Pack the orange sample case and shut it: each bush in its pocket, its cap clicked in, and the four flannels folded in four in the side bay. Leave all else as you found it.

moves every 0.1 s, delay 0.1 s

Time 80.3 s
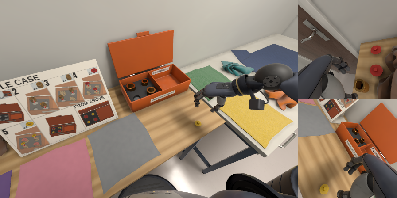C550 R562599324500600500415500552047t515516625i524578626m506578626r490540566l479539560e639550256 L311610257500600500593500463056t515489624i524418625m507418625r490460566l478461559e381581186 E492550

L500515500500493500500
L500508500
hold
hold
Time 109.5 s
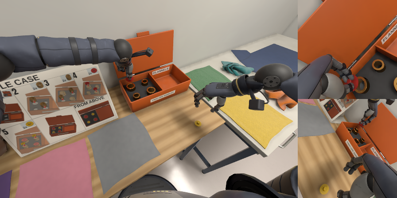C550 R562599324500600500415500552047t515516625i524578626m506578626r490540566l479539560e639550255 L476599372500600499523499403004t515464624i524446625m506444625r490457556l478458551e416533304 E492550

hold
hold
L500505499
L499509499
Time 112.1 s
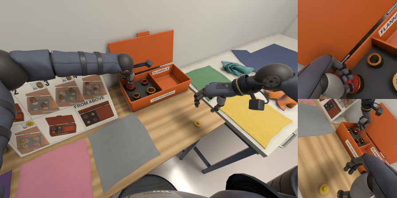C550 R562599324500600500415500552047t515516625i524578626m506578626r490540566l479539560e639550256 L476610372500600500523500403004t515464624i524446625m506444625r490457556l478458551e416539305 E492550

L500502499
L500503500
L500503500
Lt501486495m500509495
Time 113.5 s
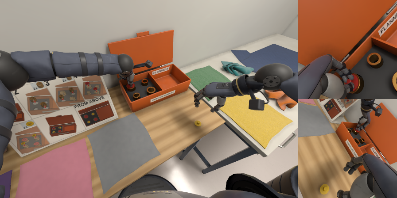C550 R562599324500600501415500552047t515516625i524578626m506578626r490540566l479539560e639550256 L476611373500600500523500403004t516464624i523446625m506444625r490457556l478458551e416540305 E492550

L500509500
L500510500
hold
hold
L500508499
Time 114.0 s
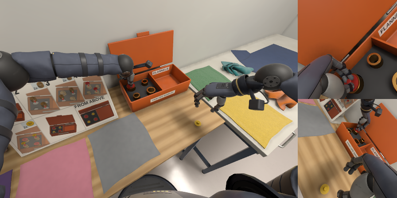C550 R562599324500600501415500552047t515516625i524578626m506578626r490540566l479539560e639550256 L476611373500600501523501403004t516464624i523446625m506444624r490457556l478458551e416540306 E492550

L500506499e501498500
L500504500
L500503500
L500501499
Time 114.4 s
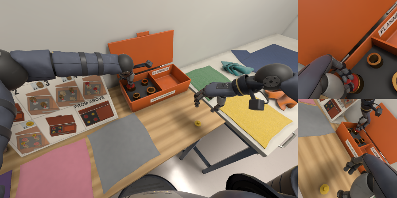C550 R562599324500600500415500552047t515516625i524578626m506578626r490540566l479539560e639550256 L476611373500600500523500403004t516464624i523446625m506444625r490457556l478458551e417539305 E492550

L500499499
L500497500t500483494
L500496500t499486495i499505498m499510495
Lt499489496i499504499m499509496
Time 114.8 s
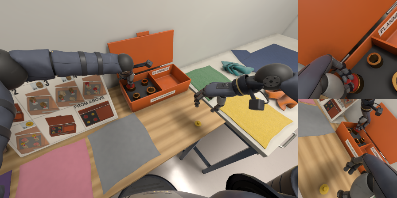C550 R562599323500600500415500552047t515516625i524578626m506578626r490540566l479539560e639550255 L476610372500600499523500403004t516464624i523446625m506444625r490457556l478458551e417539305 E492550

L500498500
L500499500
hold
hold
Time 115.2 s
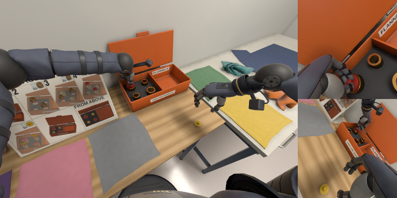C550 R562599324500600500415500552047t515516625i524578626m506578626r490540566l479539560e639550256 L476610372500600500523500403004t516464624i524446625m505444625r490457556l478458551e417539305 E492550

L500497500
L500495500
L499495500
hold
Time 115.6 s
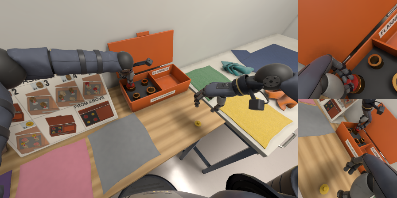C550 R562599324500600500415500552047t515516625i524578626m506578626r490540566l479539560e639550256 L476608372500600500523500403004t516464623i523446625m505444625r490457556l478458551e416538305 E492550

L500500500
L500502500
L500504500
L500504500
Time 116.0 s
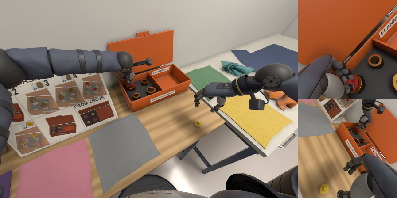C550 R562599324500600500415500552047t515516625i524578626m506578626r490540566l479539560e639550256 L476609372500600500523500403004t516464623i523446625m505444625r490457556l478458551e416538305 E492550

L500503500
L500503500t498489496
L500504500
L500504500
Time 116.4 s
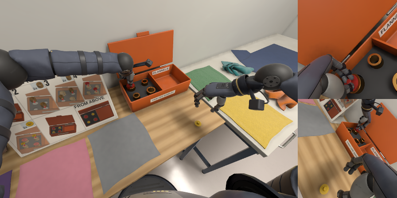C550 R562599324500600500415500552047t515516625i524578626m506578626r490540566l479539560e639550256 L476610372500600500523500403004t515465623i523446625m505444625r490457556l478458551e417539305 E492550

hold
hold
L500502499
L500503499
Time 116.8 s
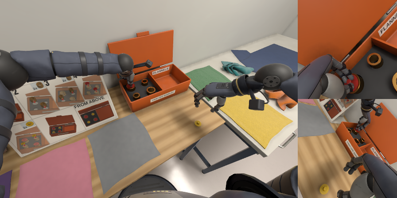C550 R562599324500600500415500552047t515516625i524578626m506578626r490540566l479539560e639550256 L476611373500600500523500403004t515465623i523446625m505444625r490457556l478458551e417540305 E492550

L500504499t499486495i499505498
L500505500t499484495i499506498m500510495
L500507500t499482494i498507497m500511494
L500508499
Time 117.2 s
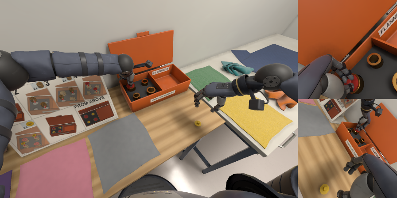C550 R562599324500600501415500552047t515516625i524578626m506578626r490540566l479539560e639550256 L476611373500600500523500403004t515465624i523447625m506445625r490457556l478458551e417540306 E492550

hold
Li499506498
hold
hold
L500509500
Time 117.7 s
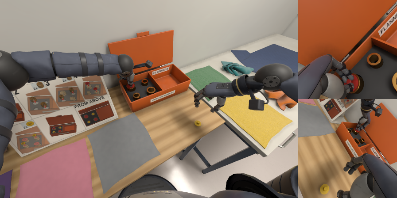C550 R562599324500600501415500552047t515516625i524578626m506578626r490540566l479539560e639550256 L476611373500600500523500403004t515465624i523447625m506444625r490457556l478458551e417540306 E492550

L500510500
L500511499
L499513499
L499514499499500500500
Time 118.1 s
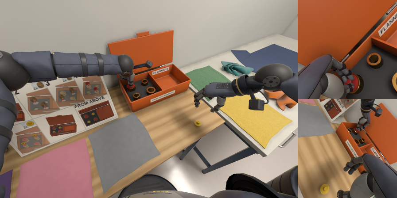C550 R562599324500600501415500552047t515516625i524578626m506578626r490540566l479539560e639550256 L476611373500600501523501403004t515465624i523447625m506444625r490457556l478458551e417540306 E492550

L500514499t502482493i498508496m500509496
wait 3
L500513500
L500511499
L500510499
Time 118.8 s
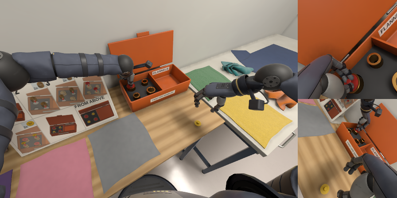C550 R562599324500600501415500552047t515516625i524578626m506578626r490540566l479539560e639550256 L476611373500600501523501403004t515464623i524446625m506444625r490457556l478458551e416541306 E492550

L500508500
L500507500
L500505499
L500503499e501497500
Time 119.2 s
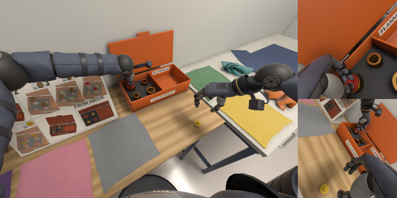C550 R562599324500600501415500552047t515516625i524578626m506578626r490540566l479539560e639550256 L476611373500600500523500403004t515464623i524446625m506444625r490457556l478458551e416540305 E492550

L500502500
L500500500
L500499499
Lt501486495i498507497m499508496
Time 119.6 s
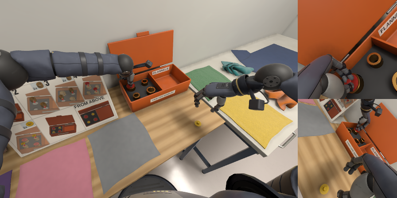C550 R562599324500600500415500552047t515516625i524578626m506578626r490540566l479539560e639550256 L476611372500600500523500403004t516464623i524446625m506443625r490457556l478458551e417539305 E492550

Lt501489496i499505498m499507497
hold
L500499500t501488496i499506498
Lt501485495i498508497m500509496
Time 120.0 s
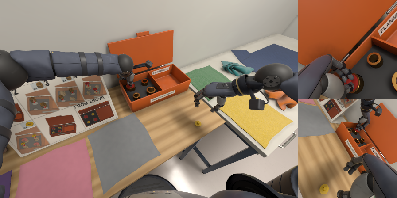C550 R562599324500600500415500552047t515516625i524578626m506578626r490540566l479539560e639550256 L476611372500600500523500403004t516464623i524446625m505444625r490457556l478458551e417539305 E492550

Lt501483494i498509497
L500498500t501484494i498507497
Lt500486496i498506498m500507497
L500497500t500487496
Lt500485495i498507497
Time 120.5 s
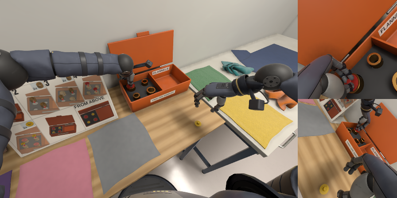C550 R562599324500600500415500552047t515516625i524578626m506578626r490540566l479539560e639550255 L476611372500600500523500403004t516464624i523446625m506444625r490457556l478458551e417539305 E492550

Lt501484494i498509497m500509496
Lt501483493i498509496
Lm500510495
hold
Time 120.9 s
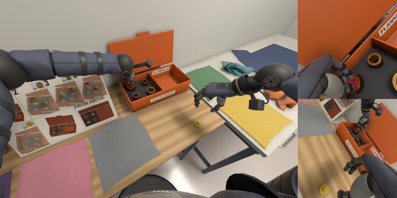C550 R562599324500600500415500552047t515516625i524578626m506578626r490540566l479539560e639550255 L476611372500600500523500403004t516464624i523446625m506444625r490457556l478458551e417539305 E492550

hold
L501499499
L501500499
L501501499
L500501499
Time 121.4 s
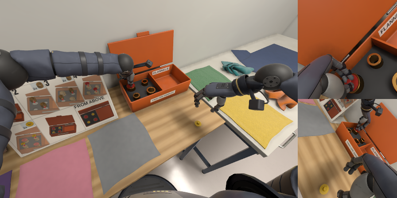C550 R562599324500600500415500552047t515516625i524578626m506578626r490540566l479539560e639550255 L476611372500600500523500403004t516464624i523446625m506444625r490457556l478458551e417539305 E492550

L500501499
Lt499489496i499505498m500507497
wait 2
Lt500494498i499503499m500503498
Lt500499500i499500500m499500500
Lt500501500i500499500m500499500
Lt500503500i500497500m500497500
Lt500504500i500496500m500496500
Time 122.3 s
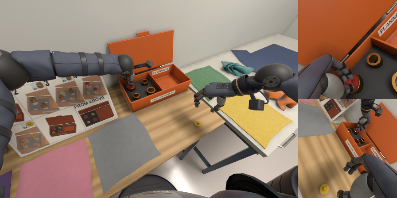C550 R562599324500600500415500552047t515516625i524578626m506578626r490540566l479539560e639550256 L476611372500600500523500403007t515466624i524445625m506442625r490457556l478458551e417540305 E492550

Lt500509500i501489500m500491500r500501502l500501501
Lt500509500i501487500m500490500r500503503l500500503
Lt500509501i500487500m500490500r500502506l500501504
Lt500502501i499491500r500501504l501503504
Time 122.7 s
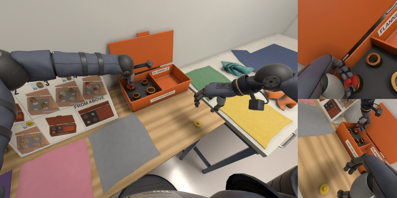C550 R562599324500600500415500552047t515516625i524578626m506578626r490540566l479539560e639550256 L476611372500600500523500403025t515474624i524434625m506433625r490459558l478459553e417540305 E492550

Lt500499500r500500503l501502505
Lt500497500i500502501m501498501r500500502
Li500504501m501499501r500500502
Lr500500502l500500502
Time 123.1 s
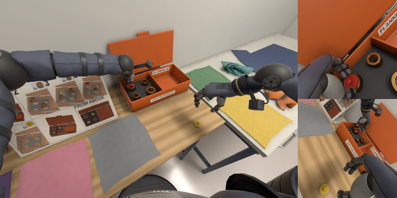C550 R562599324500600500415500552047t515516625i524578626m506578626r490540566l479539560e639550256 L476611372500600500523500403030t515474624i524429625m506430625r490460563l479461558e417540305 E492550

Li500503500m500500501r500500502
Lm500501501r500500502
L500497500r500500502
L500490500m500501500
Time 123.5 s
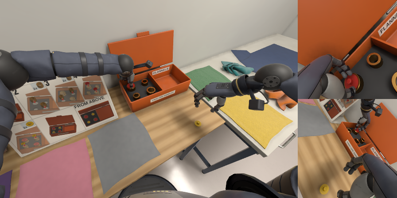C550 R562599324500600500415500552047t515516625i524578626m506578626r490540566l479539560e639550256 L476611372500600500523500403027t515474624i524433626m507431626r490460565l478461560e417539305 E492550

L500481500m500502500
L500474500
L499471499m500501500e498484496
L498471496e497483495
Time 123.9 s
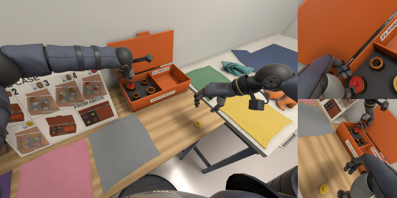C550 R562599324500600500415500552047t515516625i524578626m506578626r490540566l479539560e639550256 L476601372500600500523500403026t515474624i524433626m507432626r490460566l478461560e416534304 E492550

L497470491500501500500e492482492
L495470485500502500500e487482489
L492468479500502500500e482481486
L490467473500503500500e479481483
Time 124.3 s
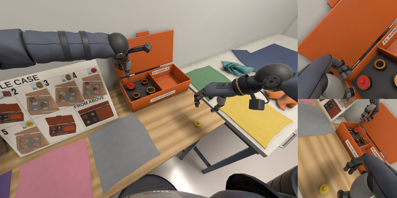C550 R562599324500600500415500552047t515516625i524578626m506578626r490540566l479539560e638550256 L474588366500600500521500402026t515474624i524433626m507432626r490460566l478461560e411527299 E492550

L487467470500503500500e477481480
L485469468499503500500
L482471468
L476476467499501500500
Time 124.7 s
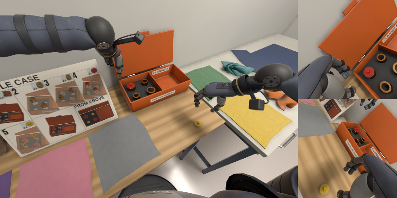C550 R562599324500600500415500552047t515516625i524578626m506578626r490540566l479539560e639550256 L468575353500600500517500401026t515474624i524433626m507432626r490460566l478461560e400520290 E492550

L470481466
L464487466e466497465
L460492467499498500500
L458495469499497500500
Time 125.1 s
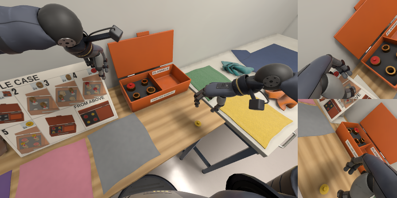C550 R562599324500600500415500552047t515516625i524578626m506578626r490540566l479539560e639550256 L453569339500600500518500402026t515474624i524433626m507432626r490460566l478461560e386519276 E492550

L457497470499497500500
L456498470500496500500
L455498470500495501500e473515455
L456498471499495501500e476517454
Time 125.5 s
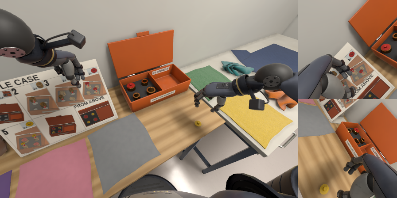C550 R562599324500600500415500552047t515516625i524578626m506578626r490540566l479539560e639550255 L435567326500600501523501403026t515474624i524433626m507432626r490460566l478461560e372525257 E492550

L456499473499494500500e480522455
L455500474499493500500e483525455
L454499475499492500500
L453500475500492500500
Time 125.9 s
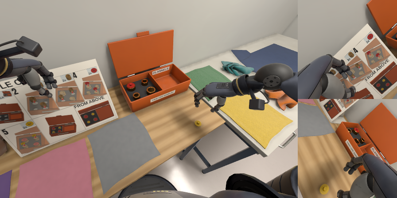C550 R562599324500600500415500552047t515516625i524578626m506578626r490540566l479539560e639550256 L416567315501600500533500405026t515474624i524433626m507432626r490460566l478461560e365536238 E492550

L453500475500491501500
L454500475499491501500
L454500476499491501500
L453499477500491500500
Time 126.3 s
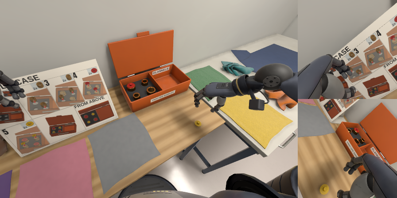C550 R562599324500600500415500552047t515516625i524578626m506578626r490540566l479539560e639550256 L396567304500600500545500411026t515474624i524433626m507432626r490460566l478461560e363549221 E492550

L453500476500491500500
L453500476500491501500e507526475
L454500476499491501500
L454500476499491500500
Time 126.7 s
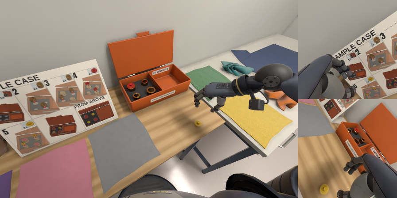C550 R562600324500600500415500552047t515516625i524578626m506578626r490540566l479539560e639550256 L376567294500600500556500417026t515474624i524433626m507432626r490460566l478461560e366561209 E492550

L453502477500491500500
L452503479500492501500
L451505482500492501500e506513490
L451508486500492501500e505511492
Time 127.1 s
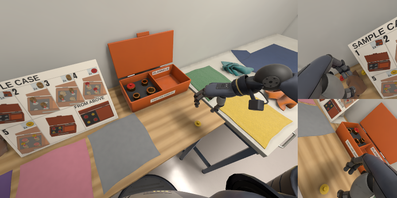C550 R562599324500600500415500552047t515516625i524578626m506578626r490540566l479539560e639550256 L355568285500600500566500425026t515474624i524433626m507432626r490460566l478461560e369567201 E492550

L451512490500492500500e504508493
L451515494500493500500e502502496
L451518497500493501500e501500497
L451520499500493501500e499497501
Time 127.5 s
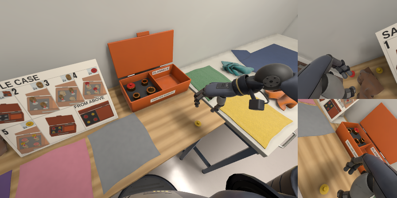C550 R562599324500600500415500552047t515516625i524578626m506578626r490540566l479539560e639550256 L334574282501600500573499432026t515474624i524433626m507432626r490460566l478461560e370569200 E492550

L452521502500494501500e497495505
L454522504500494501500e496494507
L459524506500495501500e495493510
L465526510500497501500
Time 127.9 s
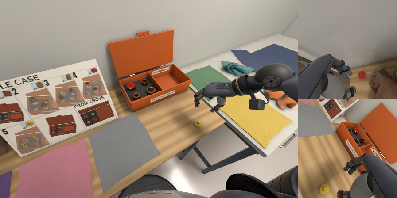C550 R562599324500600500415500552047t515516625i524578626m506578626r490540566l479539560e639550256 L315584283501600500579499439026t515474624i524433626m507432626r490460566l478461560e368566202 E492550

L473528515500498501500
L479530518
L484530519
L488529516501500501500
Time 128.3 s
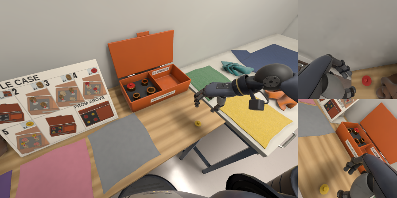C550 R562599324500600500415500552047t515516625i524578626m506578626r490540566l479539560e639550256 L305597289501600499580499440026t515474624i524433626m507432626r490460566l478461560e366561208 E492550

L492527513
L495525509
L498523506
L499522503
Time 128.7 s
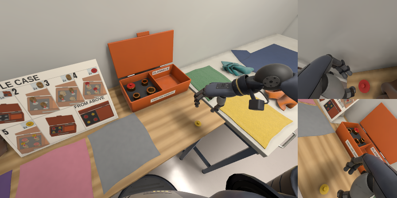C550 R562599324500600500415500552047t515516625i524578626m506578626r490540566l479539560e639550256 L302608293500600499580500440026t515474624i524433626m507432626r490460566l478461560e365559211 E492550

L500523501
L501523500
L500522500
L500519500e498494504
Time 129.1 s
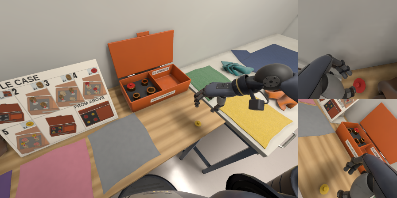C550 R562599324500600500415500552047t515516625i524578626m506578626r490540566l479539560e639550256 L302617293500600500580500440026t515474624i524433626m507432626r490460566l478461560e365558212 E492550

L500514500e498493504
hold
hold
hold
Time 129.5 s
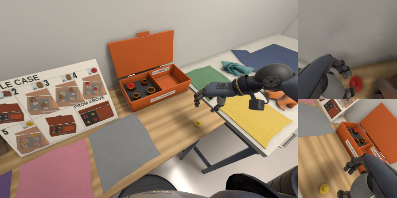C550 R562599324500600500415500552047t515516625i524578626m506578626r490540566l479539560e639550256 L302621293500600500580500440026t515474624i524433626m507432626r490460566l478461560e364556213 E492550

hold
L501504500
L500508500
L500510500
L500509500
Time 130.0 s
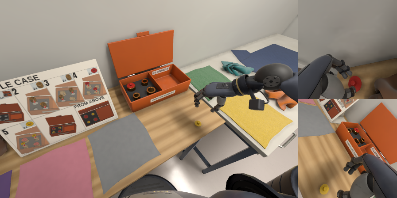C550 R562599324500600500415500552047t515516625i524578626m506578626r490540566l479539560e639550256 L302623293500600500580500440026t515474624i524433626m507432626r490460566l478461560e364556213 E492550

L500510499
L500508500
L500505500
hold
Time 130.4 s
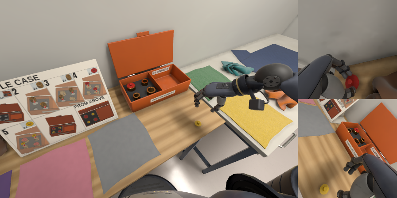C550 R562599324500600500415500552047t515516625i524578626m506578626r490540566l479539560e639550256 L302627293500600500580500440026t515474624i524433626m507432626r490460566l478461560e364555214 E492550

hold
Lt500496500i500505500m500505500
Lt500495500i500506500m500506500
Li500506500m500506500
